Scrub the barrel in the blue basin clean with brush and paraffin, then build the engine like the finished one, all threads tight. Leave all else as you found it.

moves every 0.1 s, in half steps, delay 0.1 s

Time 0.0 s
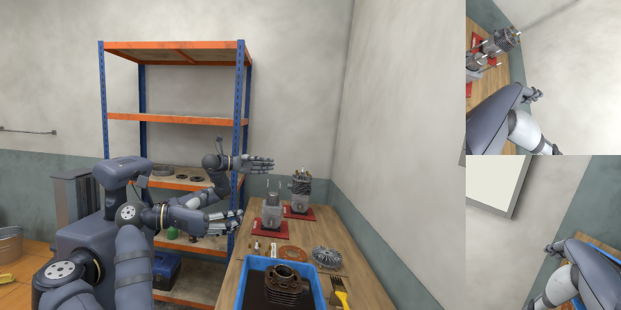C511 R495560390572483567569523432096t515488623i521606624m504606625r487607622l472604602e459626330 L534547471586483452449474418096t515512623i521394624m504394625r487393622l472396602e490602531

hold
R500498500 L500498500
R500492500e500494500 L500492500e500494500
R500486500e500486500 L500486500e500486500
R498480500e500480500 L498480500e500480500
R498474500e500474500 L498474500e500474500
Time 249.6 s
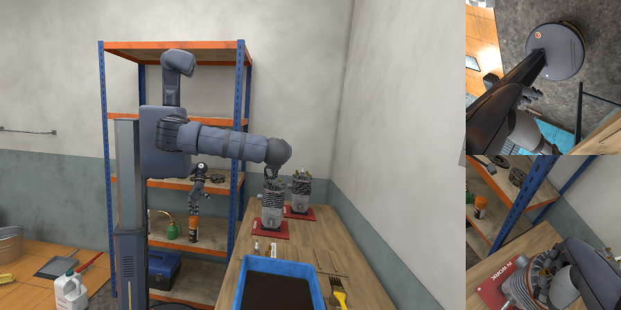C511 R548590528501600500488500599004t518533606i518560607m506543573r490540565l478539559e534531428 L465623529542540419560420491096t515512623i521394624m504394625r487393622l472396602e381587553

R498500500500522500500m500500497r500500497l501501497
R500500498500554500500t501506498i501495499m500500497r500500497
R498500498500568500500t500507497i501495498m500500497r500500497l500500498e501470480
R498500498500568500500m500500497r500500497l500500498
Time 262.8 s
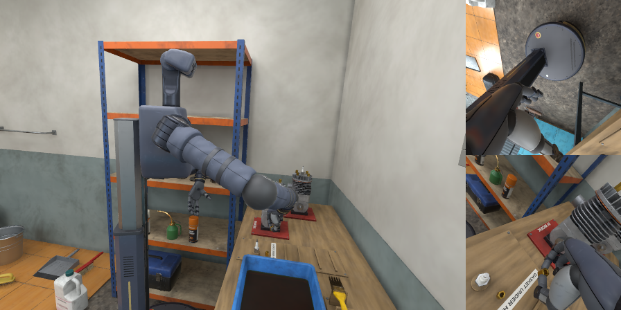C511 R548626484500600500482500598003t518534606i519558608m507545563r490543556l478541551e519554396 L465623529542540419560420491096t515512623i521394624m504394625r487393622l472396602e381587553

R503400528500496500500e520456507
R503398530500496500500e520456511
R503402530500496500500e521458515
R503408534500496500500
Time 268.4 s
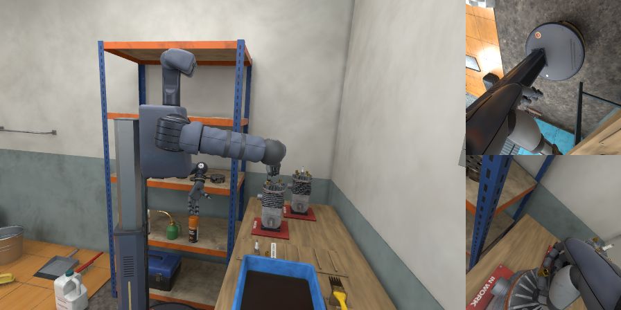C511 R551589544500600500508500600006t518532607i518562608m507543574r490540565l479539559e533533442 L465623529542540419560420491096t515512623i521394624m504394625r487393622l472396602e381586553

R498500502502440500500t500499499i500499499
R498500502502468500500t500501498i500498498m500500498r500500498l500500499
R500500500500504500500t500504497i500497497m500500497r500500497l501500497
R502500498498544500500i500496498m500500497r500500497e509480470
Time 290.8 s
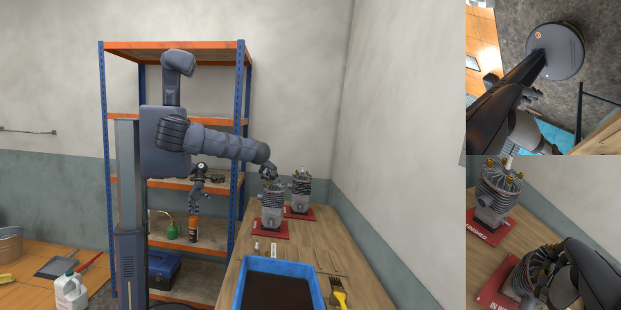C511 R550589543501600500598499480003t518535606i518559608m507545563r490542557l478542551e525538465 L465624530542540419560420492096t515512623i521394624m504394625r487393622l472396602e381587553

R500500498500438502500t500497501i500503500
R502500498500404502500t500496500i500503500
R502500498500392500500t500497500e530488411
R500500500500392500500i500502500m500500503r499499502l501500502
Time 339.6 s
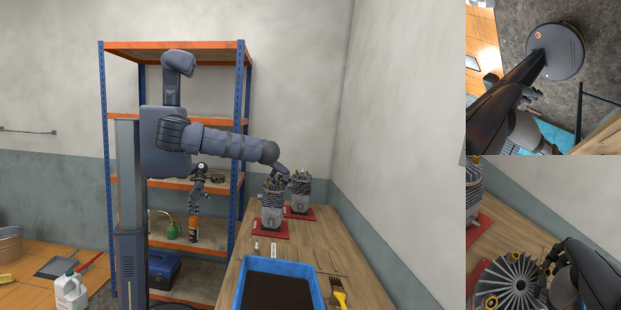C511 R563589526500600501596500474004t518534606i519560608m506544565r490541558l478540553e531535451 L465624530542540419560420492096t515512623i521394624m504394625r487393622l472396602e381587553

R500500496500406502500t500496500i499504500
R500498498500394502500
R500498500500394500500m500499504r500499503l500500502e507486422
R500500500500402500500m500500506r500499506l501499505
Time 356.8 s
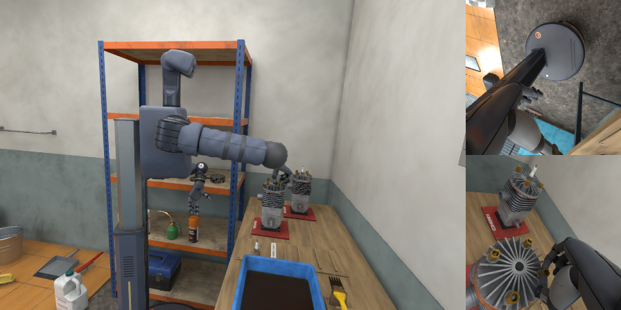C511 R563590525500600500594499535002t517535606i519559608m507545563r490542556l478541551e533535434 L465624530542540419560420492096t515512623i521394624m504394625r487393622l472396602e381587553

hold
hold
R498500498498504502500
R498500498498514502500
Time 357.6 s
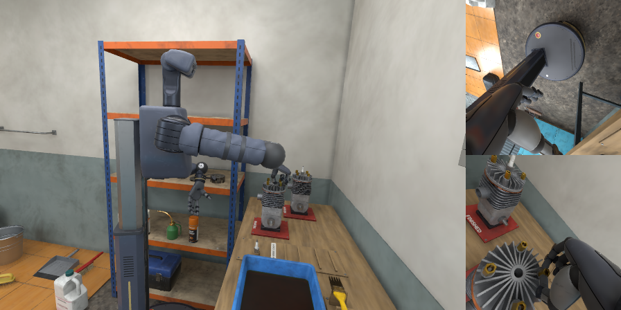C511 R563590525501600500599499513002t515535606i519559608m507545563r490542556l478541551e533536439 L465624530542540419560420492096t515512623i521394624m504394625r487393622l472396602e381587553

R498500496500530500500
R498500496498520500500
hold
Rt508524483i505476481r500501499
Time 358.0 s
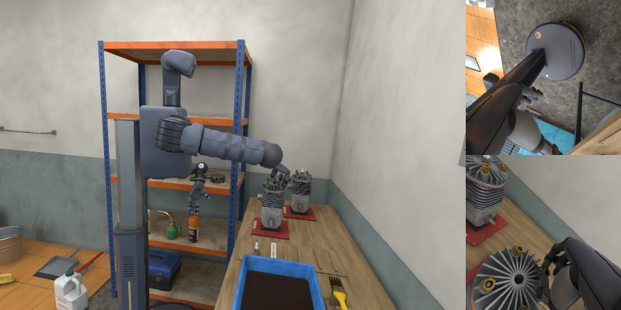C511 R563590525501600500600499495002t514535606i519559608m507545563r490542556l478541551e532537445 L465624530542540419560420492096t515512623i521394624m504394625r487393622l472396602e381587553

hold
R498498498500500500500
hold
hold
hold
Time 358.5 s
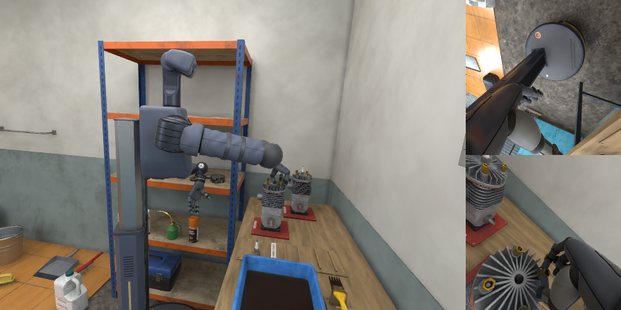C511 R563590525501600500600499495002t514535606i519559608m507545563r490543556l478541551e532537445 L465624530542540419560420492096t515512623i521394624m504394625r487393622l472396602e381587553

R498498500500500500500
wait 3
R498500500500500500500
hold
hold
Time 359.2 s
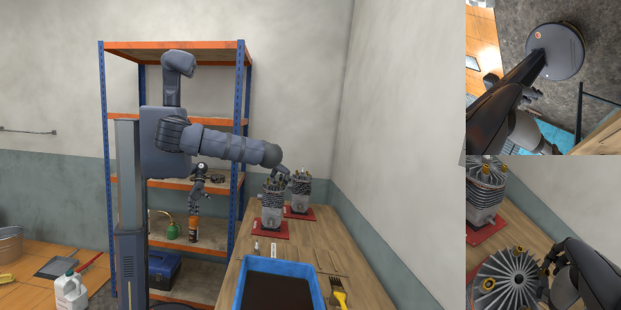C511 R563590525502600501600498496002t514535606i519559608m507545563r490543556l478541551e532537445 L465624530542540419560420491096t515512623i521394624m504394625r487393622l472396602e381587553

hold
Rt509524483
Rt505515492i502485491
R498500498500502502500t500501499i500498499
R498502498500502504500t499499500i499501500
Rt499497500i499503500
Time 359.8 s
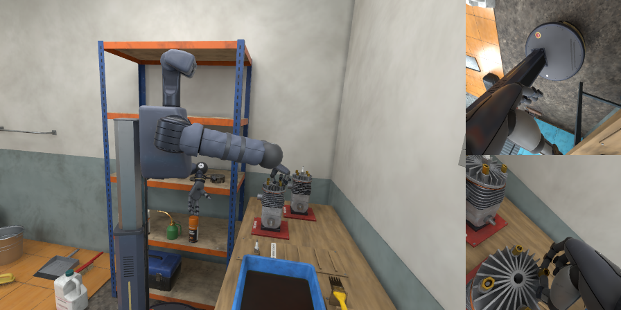C511 R563589525501600501600499496002t515535606i520559609m507545563r490543556l478541551e532537444 L465623529542540419560420491096t515512623i521394624m504394625r487393622l472396602e381587553

R500500498498500500500t500496501i499504500
Rt501494500i499506499m500499502r500499502l500499501
R500500498500482500500t502496500i499504500m500499506r500498504l500499503
R500500500500446500500t503499500i500502500m500498507r500497505
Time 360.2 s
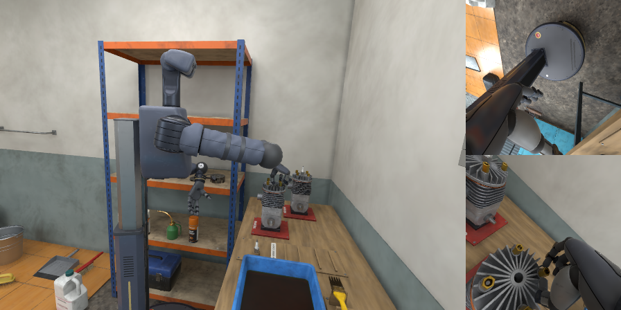C511 R563590525500600500600500498011t514529607i518565608m507545564r490542557l478541552e532537445 L465623530542540419560420491096t515512623i521394624m504394625r487393622l472396602e381587553

R502500500500420500500m500499507r500499506l501499506
R502498498500412500500m500500505e505488432
R500498498502410502500i500499499r500500504l501499504
R500498502502412502500i499499499m500500502
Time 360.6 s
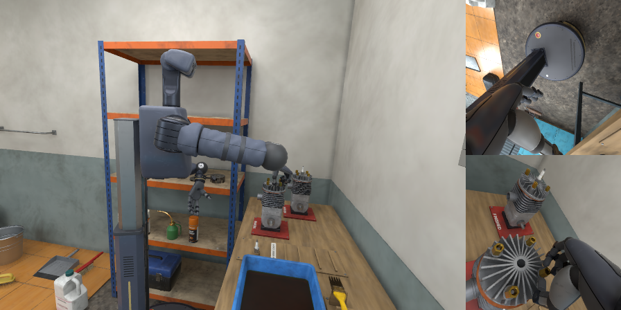C511 R563590525500600499585500553011t517529607i518566608m507543573r490541564l479539558e533536433 L465623529542540419560420491096t515512623i521394624m504394625r487393622l472396602e381587553

R502500502502416500500r500500502l500500501e501486468
R502498502502422500500l500500501
R502496502502428500500
R502498500502452500500e500504504
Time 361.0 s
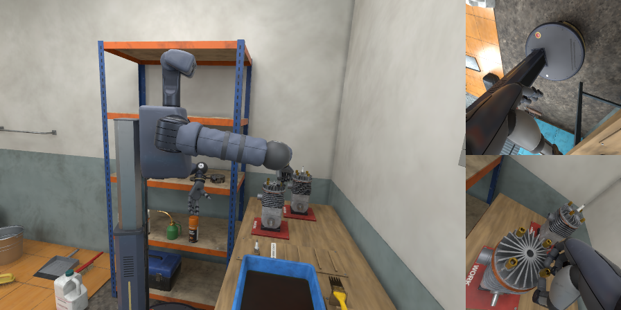C511 R563590525500600499544501590010t517529607i518565608m507543574r490540566l479539559e533533426 L465624530542540419560420491096t515512623i521394624m504394625r487393622l472396602e381587553

R500500500502480500500
R500500500
hold
Rt500502499i500498500
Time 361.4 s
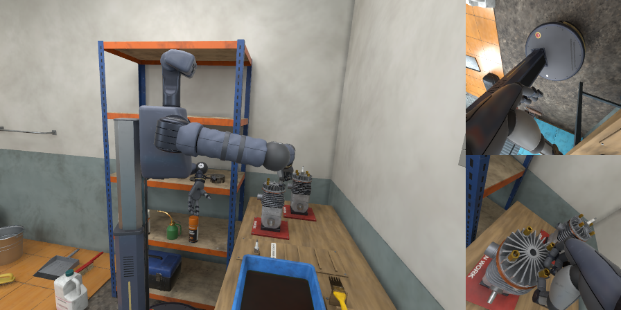C511 R563590525500600501523500597010t517529607i518565608m507543574r490541566l479539560e533534426 L465623530542540419560420491096t515512623i521394624m504394625r487393622l472396602e381587553

Rt501505499i501495500
hold
Rt500503500i500495500
Rt500499500i500495500
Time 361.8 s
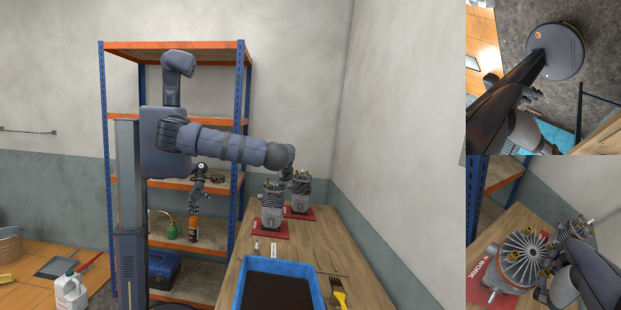C511 R563590525500600500524500597004t518533606i518560608m507543574r490541566l479539560e533534426 L465623530542540419560420491096t515512623i521394624m504394625r487393622l472396602e381587553

Rt500497500i501495500
Rt501505497i501494496m500500499r500500499l500500499
Rt502516492i503486490m500500497r500500497l500500497
Rt503523486i505480484l501500497
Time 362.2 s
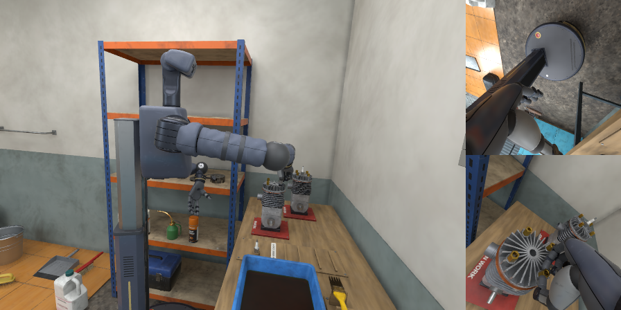C511 R563590526500600500524500597002t518533606i518557608m507543573r490541565l479539559e533534426 L465624530542540419560420492096t515512623i521394624m504394625r487393622l472396602e381587553

Rt503523486i505479484m500500497r500500497
R498500498500502500500t503524485i505477483m500500497r500500497l501501497
Rm500500497
Rm500500497r500500497l500500498
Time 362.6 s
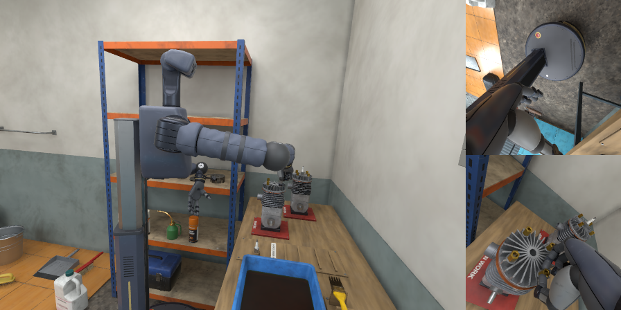C511 R563590525500600501524499597001t518534606i518558608m507543569r490540561l479540555e533534426 L465624530542540419560420491096t515512623i521394624m504394625r487393622l472396602e381587553

R500500500500514500500i505476482m500500497r500500497l500500498
R500502498498532500500
R500502498498542500500m500500497r500501498l500501498
R500502498500546500500
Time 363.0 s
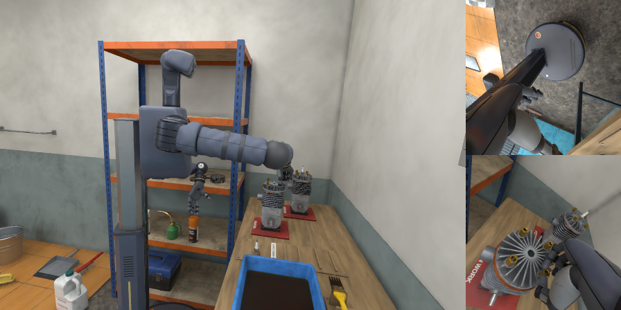C511 R563590525500600500539500592001t516535606i519558609m507543566r490540558l479540553e533533426 L465624530542540419560420491096t515512623i521394624m504394625r487393622l472396602e381587553

R500502498500546500500
R502502498498546500500t506524483i505476481m500501499r499501499l500501499
R502502496498546500500
R502502496500544500500e501498516
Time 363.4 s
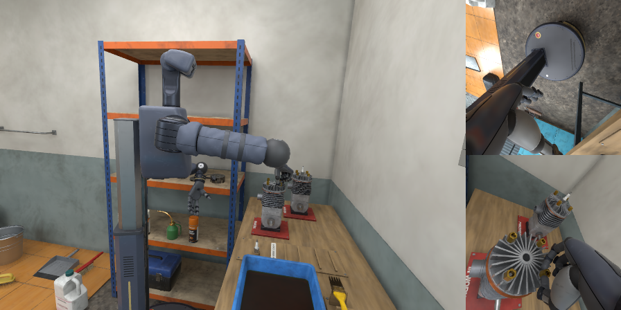C511 R563589526500600500567500574002t513535606i519558609m507544564r490542557l478541551e534532427 L465624530542540419560420492096t515512623i521394624m504394625r487393622l472396602e381587553

R504502496500530500500t509524483m500501499r500501499
R504502494498514500500
hold
hold
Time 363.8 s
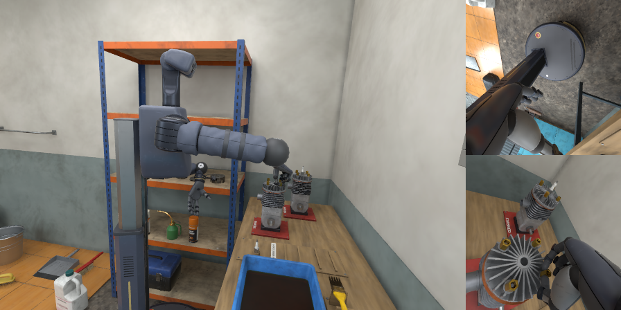C511 R562589526501600500579499561002t513535607i519558609m507545563r490543556l478542551e534532430 L465624530542540419560420492096t515512623i521394624m504394625r487393622l472396602e381587553

R502500498500500500500
hold
hold
hold
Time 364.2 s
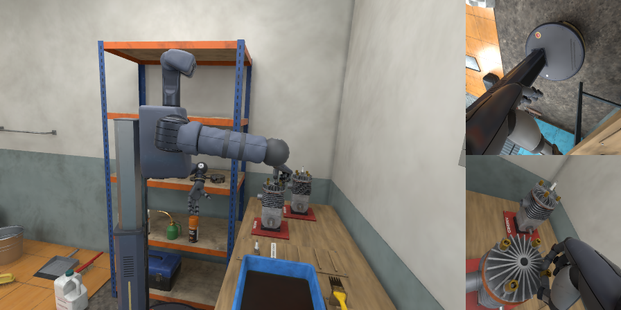C511 R562589526501600500579499561002t513535607i519558609m507545562r490543556l478542551e534532430 L465624530542540419560420492096t515512623i521394624m504394625r487393622l472396602e381587553

R500500500
hold
Rt510524482i505477482
hold
Rt509520486i504480486
R502500496t502509496i501492496
R507500488500500502500t494491504i499509503m500500502r500499502l500499501
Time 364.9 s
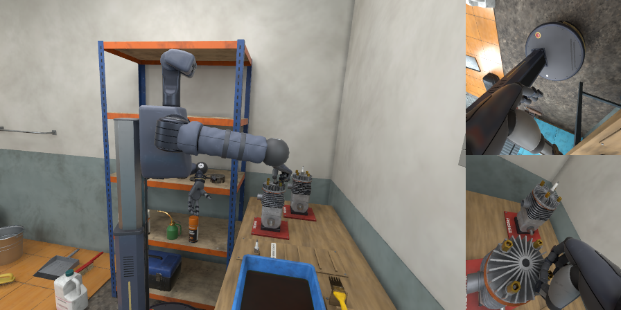C511 R562590527501600500579499561000t520541603i519552605m507545562r490543556l478542551e534532431 L465624530542540419560420492096t515512623i521394624m504394625r487393622l472396602e381587553

Rt496488503i498514503m500499505r500499504l500499503
R509502488500500500500t497487503i498512502m500499506r500499503
R508502492500498500500t501493501i499508501m500500506r500499506l501499505
R500500500500494500500t502498500i500502499m500500506l500500503
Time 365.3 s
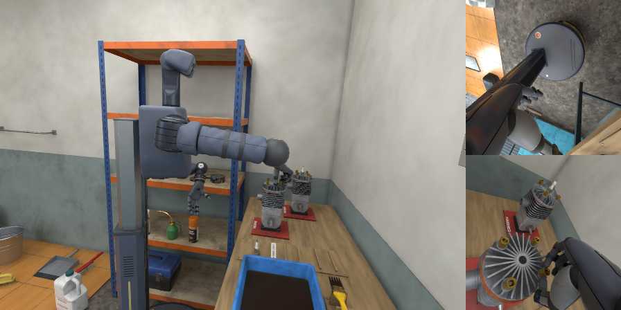C511 R563590525500600500579500561009t516530606i518564608m507544567r490541559l478540554e534532429 L465623530542540419560420491096t515512623i521394624m504394625r487393622l472396602e381587553

R498500504500468500500m500499505r500499505l500500503
R498498504500436500500i500499500r500500502
R500498500500426500500r500500502l500500502e501484486
R502498498500428500500
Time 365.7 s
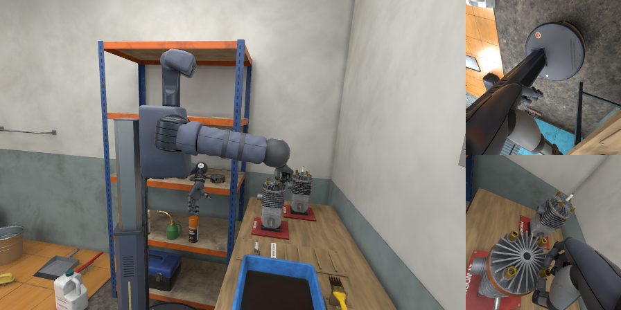C511 R563590525500600500556500583011t517528606i518565608m507543574r490540565l478540558e533532427 L465624530542540419560420492096t515512623i521394624m504394625r487393622l472396602e381587553

R502498500502440500500l501500501
R500500502502468500500l501499501
hold
R498500500500498500500
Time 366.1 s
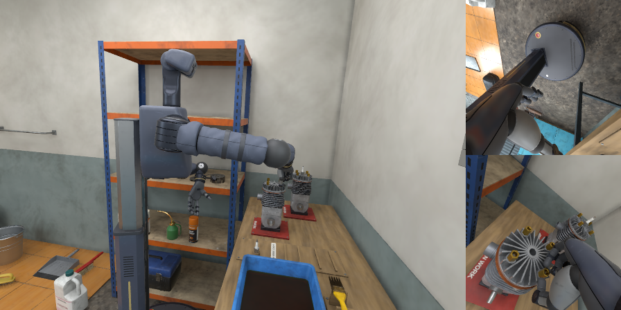C511 R563590525500600500524500597011t517528606i518565608m507543574r490540566l479540559e533532426 L465624530542540419560420491096t515512623i521394624m504394625r487393622l472396602e381587553

hold
hold
hold
Rt500502500i500497500
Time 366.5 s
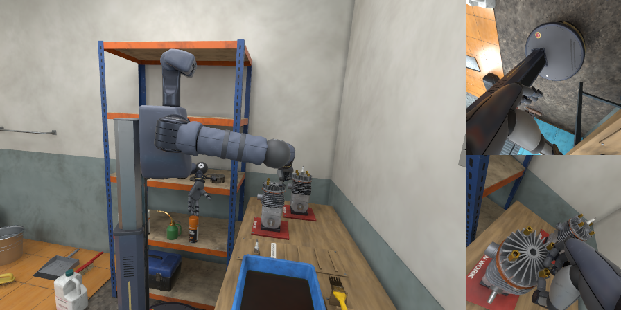C511 R563590525500600500524500597011t517528606i518565608m507543574r490540566l479539559e533532426 L465623529542540419560420491096t515512623i521394624m504394625r487393622l472396602e381587553

Rt500505500i500495500
Ri500495500
Ri501495500
Rt500502500i501495500
Rt500501500i500497500
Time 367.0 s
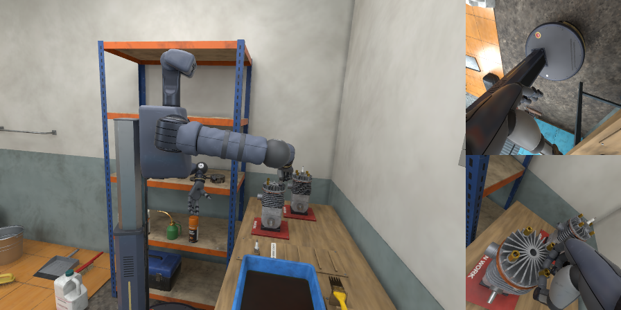C511 R563590525500600500524500597004t517533606i518560608m507543574r490540566l479539559e533532426 L465623530542540419560420491096t515512623i521394624m504394625r487393622l472396602e381587553

Rt501505497i501493496m500500499r500500499l500500499
Rt502515491i503485489m500500497r500500497l500500497
Rt503522485i505478483
Rm500500497r500500497l501501497
R498500500500502500500t503524485i505476482m500500497r500500497
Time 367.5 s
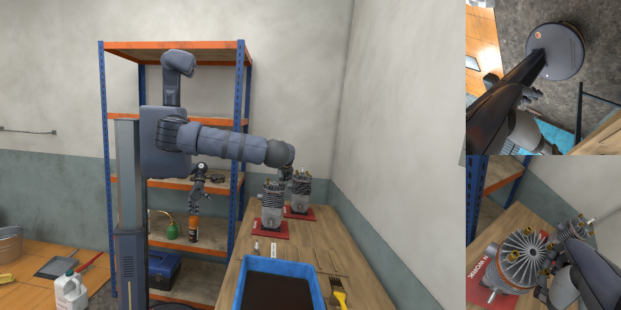C511 R563590525500600500524500597001t518534606i519558608m507543571r490540564l479539557e533532426 L465624530542540419560420492096t515512623i521394624m504394625r487393622l472396602e381587553

Rm500500497r500500497l501501498
Rm500500497r500500497l500500498
R500500498498514500500
R500500498498532500500m500500497r500501497l500500498
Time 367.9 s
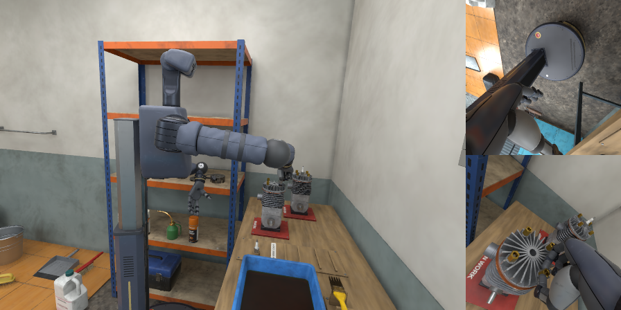C511 R563590525500600501525499597001t518535606i519558609m507543568r490540560l479540554e533532426 L465623530542540419560420491096t515512623i521394624m504394625r487393622l472396602e381587553

R500502498500542500500e502478498
R500502498500546500500
R502502498500546500500m500501498r499501498l500501499
R502502498500546500500
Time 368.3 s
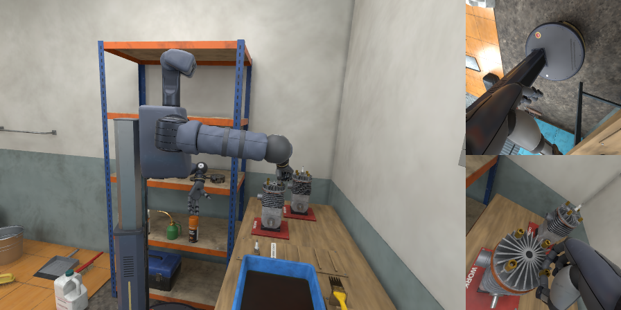C511 R563590525500600501550499586001t515535606i519558609m507543565r490541558l479540552e534528426 L465623530542540419560420492096t515512623i521394624m504394625r487393622l472396602e381587553

R502502496498546502500
R504502496498544502500t508524483m500501499r500502499l500501499
R504502496498530500500
R504500494500514500500
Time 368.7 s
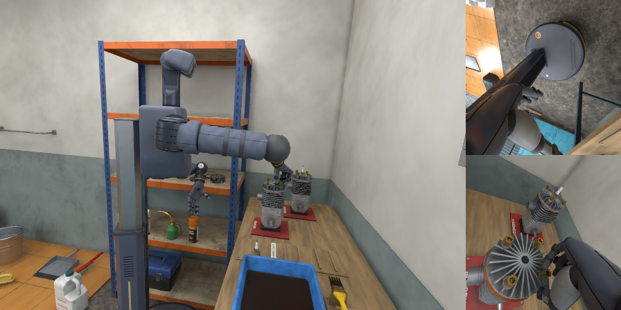C511 R562590526500600500576499565002t513534607i519558609m507545563r490542556l478542551e534529429 L465624530542540419560420492096t515512623i521394624m504394625r487393622l472396602e381587553

hold
hold
R500500498500500500500
Rt509524483
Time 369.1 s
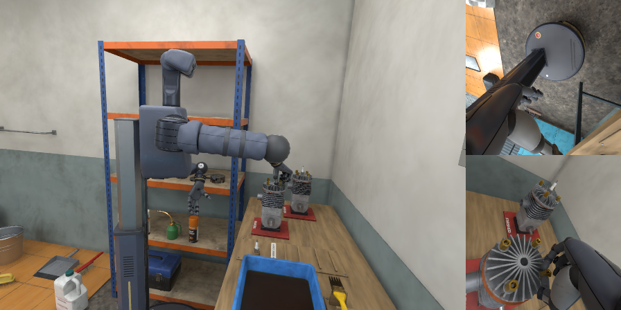C511 R562590526501600501579499561002t513535607i519558609m507545563r490543556l478542551e534529430 L465624530542540419560420492096t515512623i521394624m504394625r487393622l472396602e381587553

hold
hold
R500500500500500500500
Rt510524483
hold
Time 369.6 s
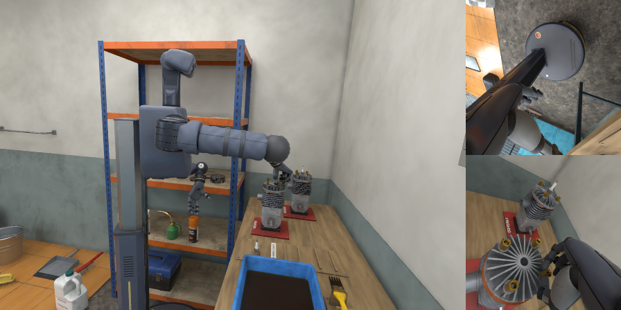C511 R562589526501600501579499561002t513535607i519558609m507545563r490543556l478542551e534529430 L465623530542540419560420491096t515512623i521394624m504394625r487393622l472396602e381587553

hold
hold
Rt502519487i505480485
hold
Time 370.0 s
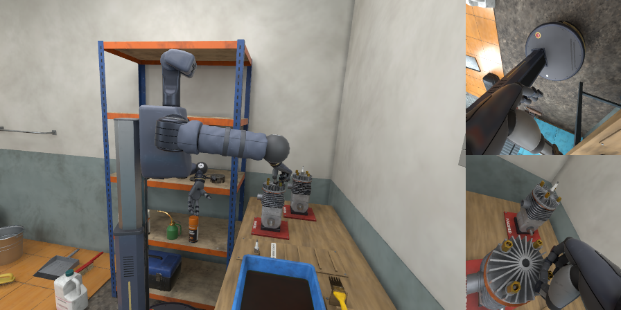C511 R562590527501600501579499561000t520541603i520552606m507545562r490543556l478542551e534529431 L465624530542540419560420492096t515512623i521394624m504394625r487393622l472396602e381587553

R506500492t501515489i504484488m500500501r500499501l501499501
R507502488498500502500t500504497i501497496m500500502r500498504l500500503
Rt499490502i499512501m500497507r500498508l501498506
Rt498486502i498516502m500499506r500498508l501498507
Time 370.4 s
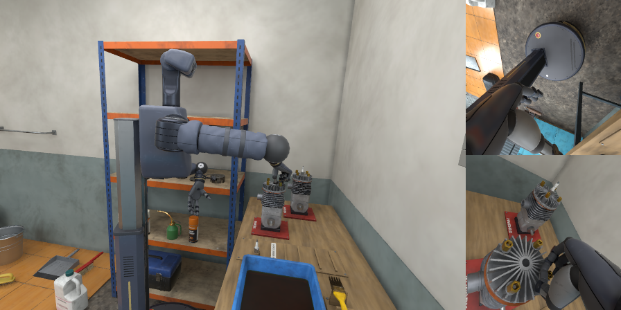C511 R562590527500600500579500561000t520541604i519552606m507545564r490542558l478542553e534529431 L465624530543540419560420492096t515512623i521394624m504394625r487393622l472396602e381587553

Rt498486503m499500506
R506500494m499501506r500500502l500499503
Rt500498501r500500501
Ri500500499r500500501
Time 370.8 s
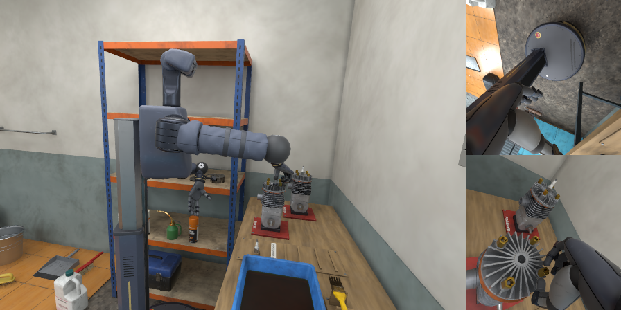C511 R563590524500600500579500561013t518527606i518567608m506544572r490540565l479539559e534529430 L465623529542541419560420491096t515512623i521394624m504394625r487393622l472396602e381587553

Rt500501500i500499500
Ri500499500
hold
R500498498
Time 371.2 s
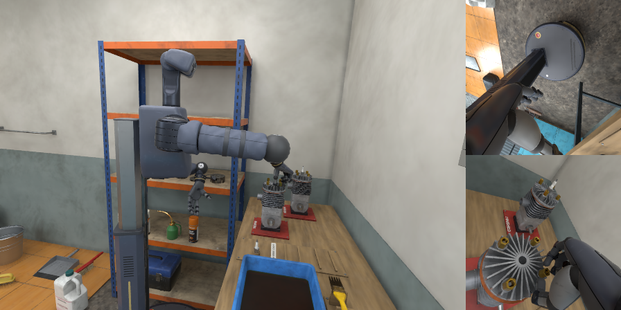C511 R563590525500600500579500561013t518528607i518567608m506544574r490540566l479539560e534529430 L465623530542540419560420491096t515512623i521394624m504394625r487393622l472396602e381587553

R498490500500492500500
R498476502500478500500
R496472506500468500500
R495480512500466500500
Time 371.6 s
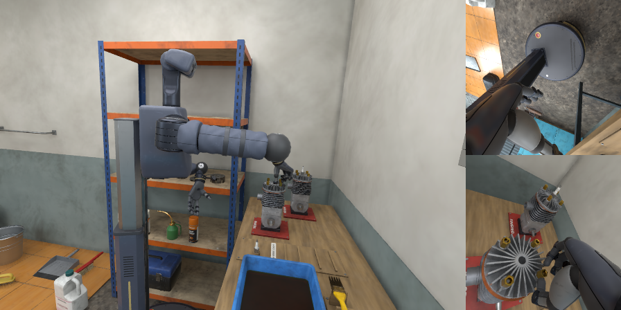C511 R563586525500600500572500569013t518528607i518567608m506544574r490540566l479539560e534528429 L465624530542540419560420492096t515512623i521394624m504394625r487393622l472396602e381587553

R489490518500466500500
R483496525500466500500
R481500529500468500500e501496518
R481502529500468502500
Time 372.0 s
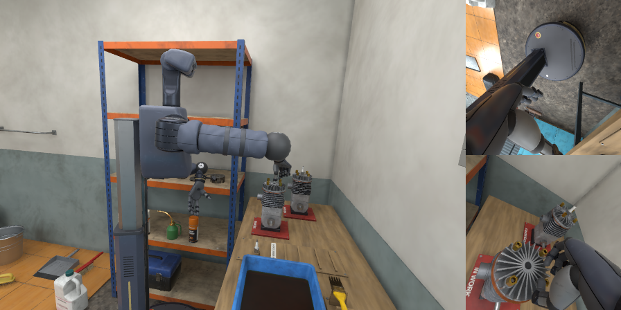C511 R560584530500600500552500586013t518528607i518567608m506544574r490540566l479539560e534527429 L465624530542540419560420491096t515512623i521394624m504394625r487393622l472396602e381587553

R481500527500466502500
R481500527502466500500
R483500527502466500500
R483500527500466500500
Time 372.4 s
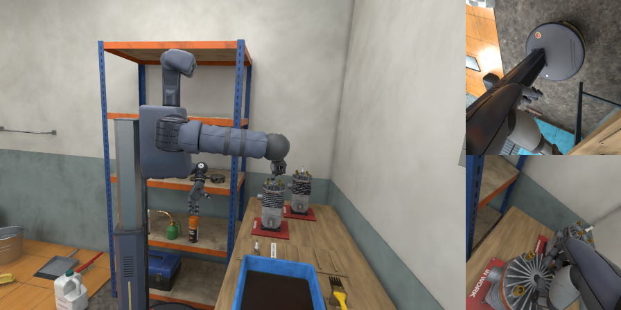C511 R556585536500600500528500596013t518528607i518567608m506544574r490540566l479539560e534528434 L465624530542540419560420491096t515512623i521394624m504394625r487393622l472396602e381587553

R481500527500466500500
R481500527500468500500
R485504523500468500500
R487510519500468500500
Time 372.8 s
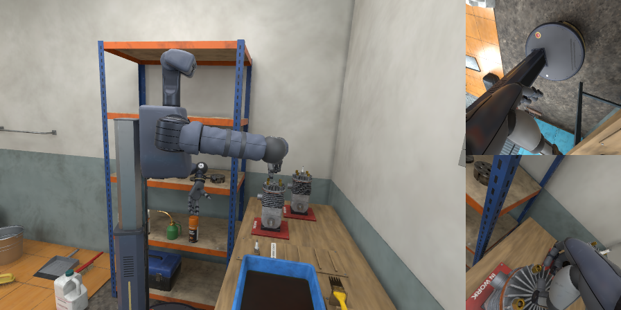C511 R552585542500600500503500600013t518528607i518567608m506544574r490540566l479539560e533531440 L465624530542540419560420491096t515512623i521394624m504394625r487393622l472396602e381587553

R492520510500468500500
R498528504500468500500
R500524500500478500500
hold
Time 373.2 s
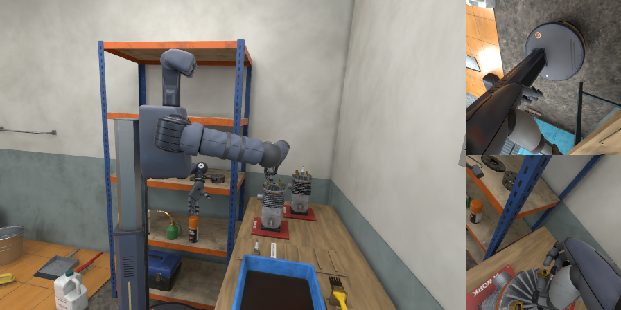C511 R550589544499600500480500598013t518528607i518567608m506544574r490540566l479539560e531537446 L465624530542540419560420491096t515512623i521394624m504394625r487393622l472396602e381587553

R500500500500498498500
hold
hold
Rt500504500i500495500
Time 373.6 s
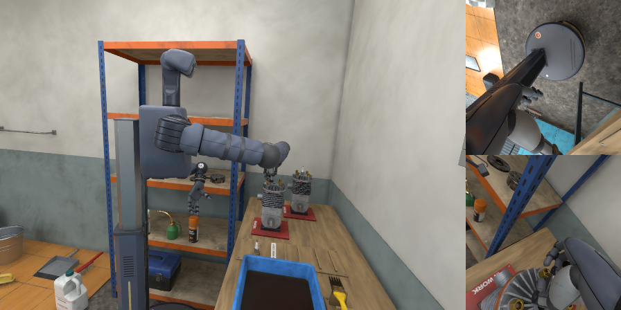C511 R550590544500600500478500598013t518528607i518567608m506544574r490540566l479539560e531538447 L465623529542540419560420491096t515512623i521394624m504394625r487393622l472396602e381587553

hold
Rt500504500i501495500
Ri501495500
Rt500502500i501495500
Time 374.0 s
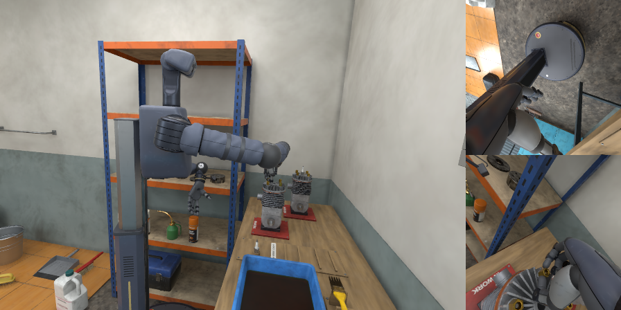C511 R550590544500600500478500598006t518532607i518562608m506544574r490540566l479539560e531538447 L465624530542540419560420491096t515512623i521394624m504394625r487393622l472396602e381587553

Rt500497500i500495500
Ri500495500
Rt500505497i501494496m500500499r500500499l500500499
R500500498t501517492i503486490m500500497r500500497l500500498
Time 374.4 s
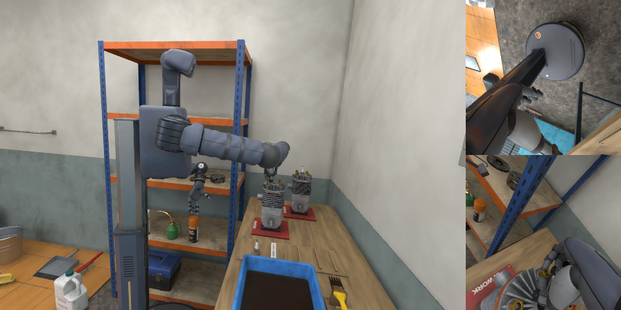C511 R550590544500600500478500598006t518530607i518557609m506544574r490540566l479539560e531538447 L465624530542540419560420492096t515512623i521394624m504394625r487393622l472396602e381587553

Rt503524486i505480483l501500497
Rt503522487m500500497r500500497
Rt502517490i504482487m500500497r500500497l501501497
Rt502519488i504480485m500500497r500500497
